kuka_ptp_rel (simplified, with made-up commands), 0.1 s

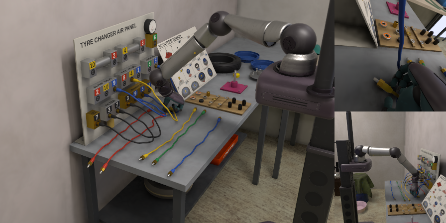R joints 20 91 38 59 98 -73 -12, 610 -114 805, 20 -4 -98, -56 -82 -8, 11, tips 17 28 107, 18 65 108, 6 44 74, -10 40 66, -21 39 60. Torso joints 846. Base. Camera -173 1310 1616, 44 -78 -45, -87 -50 1

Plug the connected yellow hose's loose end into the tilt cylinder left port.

GRIP(11.1)
